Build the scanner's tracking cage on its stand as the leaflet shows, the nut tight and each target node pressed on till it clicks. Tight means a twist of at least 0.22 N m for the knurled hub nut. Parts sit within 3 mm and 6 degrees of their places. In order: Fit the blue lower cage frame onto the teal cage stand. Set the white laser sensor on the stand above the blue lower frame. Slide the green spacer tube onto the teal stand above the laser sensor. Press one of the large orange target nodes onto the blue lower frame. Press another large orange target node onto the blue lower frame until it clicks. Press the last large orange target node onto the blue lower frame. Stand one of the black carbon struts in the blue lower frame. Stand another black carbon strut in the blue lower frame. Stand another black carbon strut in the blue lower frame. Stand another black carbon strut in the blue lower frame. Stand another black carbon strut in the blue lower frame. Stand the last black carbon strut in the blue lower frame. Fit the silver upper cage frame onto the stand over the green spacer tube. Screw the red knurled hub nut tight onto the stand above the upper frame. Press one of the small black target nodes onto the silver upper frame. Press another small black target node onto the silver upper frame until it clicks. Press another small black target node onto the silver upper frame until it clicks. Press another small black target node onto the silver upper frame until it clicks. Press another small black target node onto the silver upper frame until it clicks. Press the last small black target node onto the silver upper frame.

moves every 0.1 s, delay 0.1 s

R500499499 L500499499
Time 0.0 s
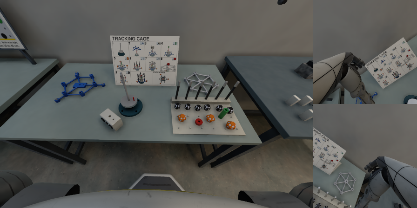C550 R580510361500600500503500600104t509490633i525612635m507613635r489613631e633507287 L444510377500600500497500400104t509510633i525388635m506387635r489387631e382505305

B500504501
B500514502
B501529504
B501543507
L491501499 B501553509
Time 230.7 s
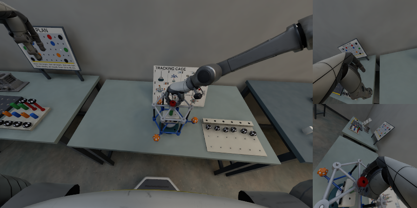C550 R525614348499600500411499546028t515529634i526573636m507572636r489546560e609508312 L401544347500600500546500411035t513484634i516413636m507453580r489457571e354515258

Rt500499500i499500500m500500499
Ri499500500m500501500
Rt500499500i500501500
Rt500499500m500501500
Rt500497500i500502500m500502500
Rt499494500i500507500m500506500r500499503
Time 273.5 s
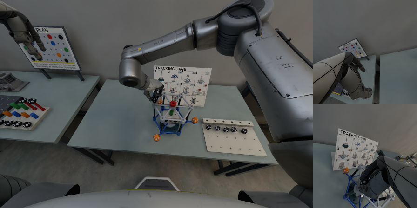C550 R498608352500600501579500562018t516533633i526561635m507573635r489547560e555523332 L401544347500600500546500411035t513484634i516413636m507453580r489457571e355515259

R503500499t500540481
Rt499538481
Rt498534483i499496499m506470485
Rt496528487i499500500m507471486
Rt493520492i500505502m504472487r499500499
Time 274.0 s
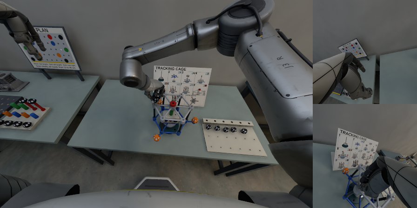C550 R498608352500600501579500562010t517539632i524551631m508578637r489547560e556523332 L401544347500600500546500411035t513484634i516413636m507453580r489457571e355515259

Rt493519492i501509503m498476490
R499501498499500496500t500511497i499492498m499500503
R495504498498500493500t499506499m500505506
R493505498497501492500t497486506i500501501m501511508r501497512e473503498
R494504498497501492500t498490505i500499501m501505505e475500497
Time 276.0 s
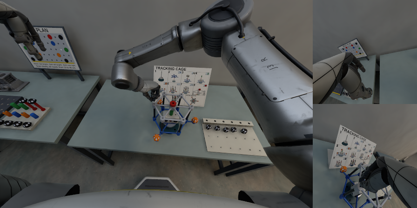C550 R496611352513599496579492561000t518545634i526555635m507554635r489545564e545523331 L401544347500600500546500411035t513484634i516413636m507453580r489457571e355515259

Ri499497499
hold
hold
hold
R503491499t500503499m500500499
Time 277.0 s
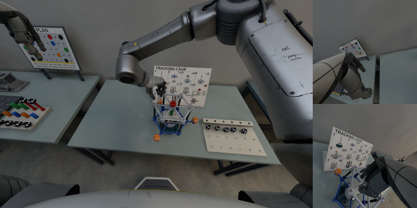C550 R507602351511599497580493559034t514525634i527575636m507576635r489544570e555512329 L401544347500600500546500411035t513484634i516413636m507453580r489457571e355515259

R557502493500504501500i499506499
R557507493500504501500
R557509493500504501500
R556510493500504500500
R556511493500504500500
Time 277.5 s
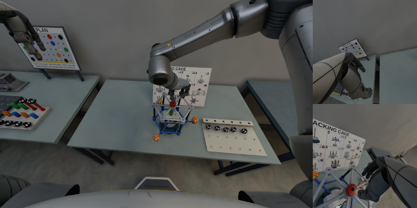C550 R535605348509600497584494554044t514521634i526580635m507581635r489543572e580510325 L401544347500600500546500411035t513484634i516413636m507453580r489457571e354515258

R556511493500504501500
R557512492500504501500
R556512492501504501500
R556511493501504501500
R555511493501504501500
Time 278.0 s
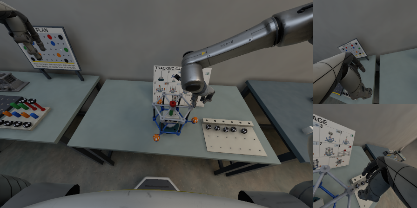C550 R563612344506600497588496548044t514521634i526580635m507581635r489543572e605512316 L401544347500600500546500411035t513484634i516413636m507453580r489457571e354515258

R556511493500504500500
R556511492500503500500
R556511493501503501500
R556511492501504501500
R555511492501504501500
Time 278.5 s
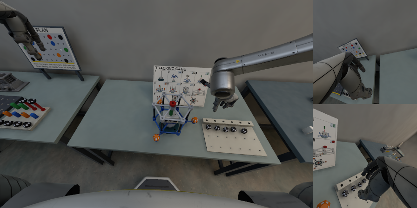C550 R592618341504600497591498542044t514521634i526580635m507581635r489543572e627515300 L401544347500600500546500411035t513484634i516413636m507453580r489457571e354515258

R555511493501504501500
R555511493501504501500
R555511493501504500500e523505468
R554512493501504500500e519504471
R551515493501503501500e516506474
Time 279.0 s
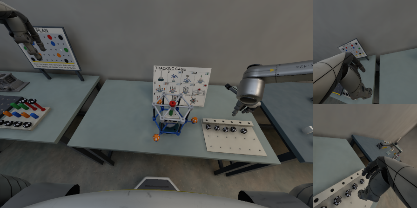C550 R620625338502600498593499536044t514521634i526580635m507581635r489543572e641519282 L401544347500600500546500411035t513484634i516413636m507453580r489457571e354515259

R548518493501503501500
R544522494501503500500
R539526495502503500500
R532530495
R525534496501502500500
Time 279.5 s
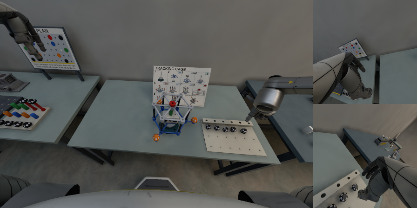C550 R642637335500600499595500531044t514521634i526580635m507581635r489543572e646524275 L401544347500600500546500411035t513484634i516413636m507453580r489457571e354515259

R518536497
R512536498501501500500e494518521
R507534498e494518520
R502526499
R500517499
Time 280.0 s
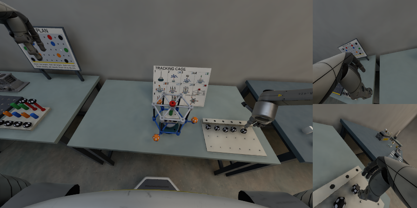C550 R648655335500600500595500530044t514521634i526580635m507581635r489543572e644533282 L401544347500600500546500411035t513484634i516413636m507453580r489457571e354515259

R500508499
R500504499
hold
hold
hold
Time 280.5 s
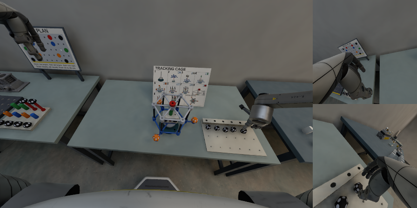C550 R648658335500600500595500530044t514521634i526580635m507581635r489543572e644535284 L401544347500600500546500411035t513484634i516413636m507453580r489457571e354515259

hold
R499499499
R498498499
R497498499
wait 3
R501505499
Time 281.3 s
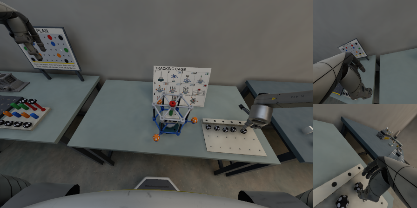C550 R648658335500600500595500530044t514521634i526580635m507581635r489543572e644535284 L401544347500600500546500411035t513484634i516413636m507453580r489457571e354515259

R501513498
R500519498
R500520498
R500516499
R500511499
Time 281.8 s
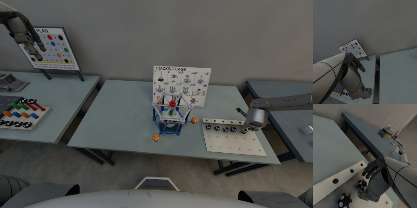C550 R648666334500600500595500530044t514521634i526580635m507581635r489543572e642541288 L401544347500600500546500411035t513484634i516413636m507453580r489457571e354515259

R500506499
hold
R499500499
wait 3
Rt501505500i500497500m500496500
Rt501507500i500495500m500495500
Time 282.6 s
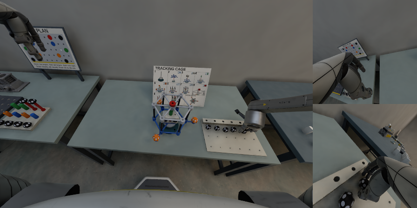C550 R648668334500600500595500530043t514521634i526580635m507580635r489543572e642543288 L401544347500600500546500411035t513484634i516413636m507453580r489457571e354515259

Rm500495500
Rt501505500i500495500m500495500
Rt501504500i500495500m500495500
Rt501504500i500495500m500495500
Rt500499500i500495500m500499500
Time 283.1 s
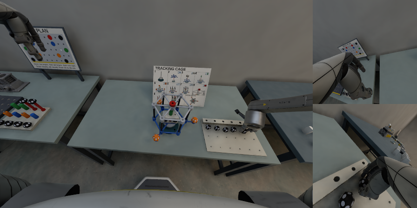C550 R648668334500600500595500530028t515529634i526572635m507573636r489543572e642543289 L401544347500600500546500411035t513484634i516413636m507453580r489457571e354515259

Ri500495500m500500499
Ri500495500
Ri500495500
Rt500504500i499499500m500499500
Rt501509498i499499499m500497499r500500498
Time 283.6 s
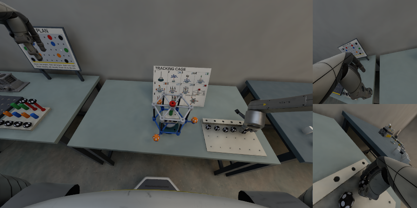C550 R648668334500600500595500530026t515527634i526566636m507573635r489543572e642543288 L401544347500600500546500411035t513484634i516413636m507453580r489457571e354515259

Rt501509498r500500497
Rt500507498i500497499m500496499r500500497
R500494499t500507499i499496499m500495499r500500497
R500487499t500508498i499495498m500494498r500500497
R495476499t500509498i499496499r500500497
